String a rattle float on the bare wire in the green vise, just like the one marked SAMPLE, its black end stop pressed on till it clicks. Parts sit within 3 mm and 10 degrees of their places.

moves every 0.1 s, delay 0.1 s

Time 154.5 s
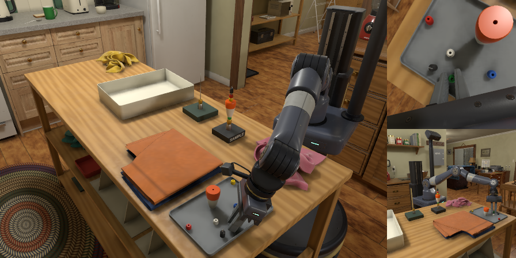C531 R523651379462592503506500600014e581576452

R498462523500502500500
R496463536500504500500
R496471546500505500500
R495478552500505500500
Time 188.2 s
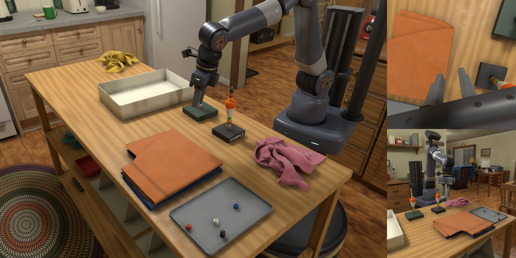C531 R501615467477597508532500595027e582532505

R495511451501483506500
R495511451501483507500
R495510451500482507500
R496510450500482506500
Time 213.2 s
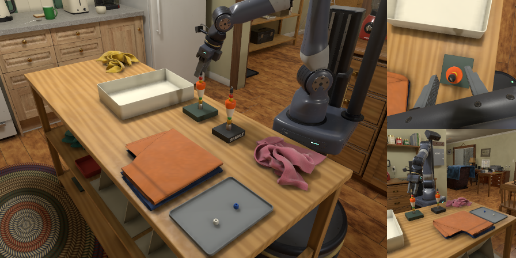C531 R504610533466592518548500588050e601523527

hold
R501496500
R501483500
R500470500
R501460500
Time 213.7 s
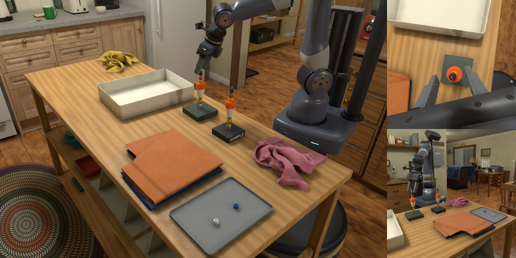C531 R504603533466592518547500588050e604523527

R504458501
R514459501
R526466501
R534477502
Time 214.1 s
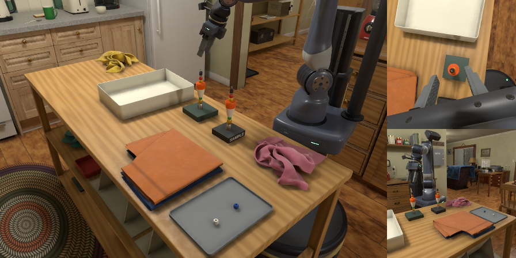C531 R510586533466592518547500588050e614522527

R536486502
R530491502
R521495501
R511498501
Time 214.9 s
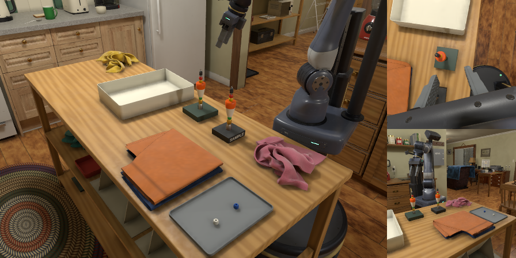C531 R524581534466592518548500588050e628522528

hold
hold
hold
hold
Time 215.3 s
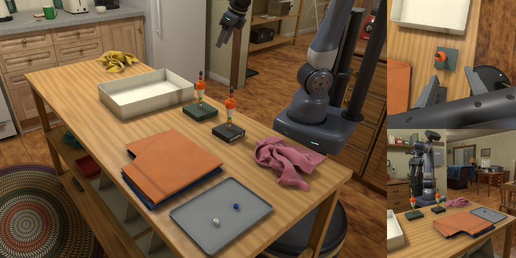C531 R524581534466592518548500588050e628522528

hold
hold
hold
hold
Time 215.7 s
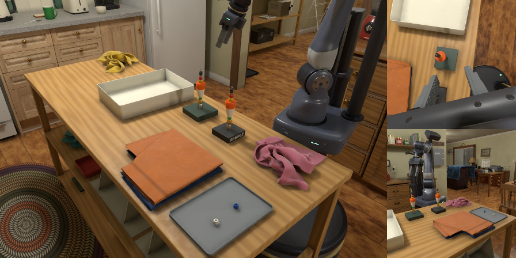C531 R524581534466592518548500588050e628522528

done
